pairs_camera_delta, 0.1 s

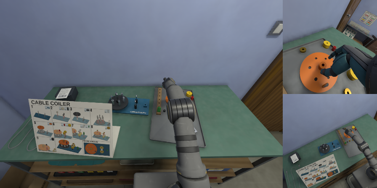R 259 7 886, -4 46 89, 99 -8 9, 26, tips 13 12 105, 13 66 106, 5 36 62. Base. Camera 675, 0 -74 -68

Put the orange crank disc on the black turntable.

position x=+0 y=+9 z=-3 rotation rx=-0.2 ry=+6.9 rz=+5.6 grip=+1 thumb thumb_x=+0 thumb_y=+0 thumb_z=+0 index index_x=+0 index_y=+0 index_z=+0 middle middle_x=+0 middle_y=+0 middle_z=+0 | base forward=+0 left=+0 turn_left=+0.0
